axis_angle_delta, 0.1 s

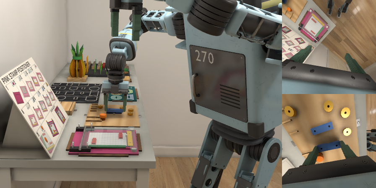R 233 -442 865, 0 0 -100, -82 57 0, 69. L 430 -43 1228, 0 0 -100, 0 100 0, 110. Base. Camera 978 879 1325, -54 -81 -25, -84 55 4

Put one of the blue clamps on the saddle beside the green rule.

right position: 2.7 2.5 1.9; rotation: -0.08 0.10 0.99 0.5; gripper: 6.5
left position: 0.0 0.0 0.0
base: 0.0 0.0 0.0
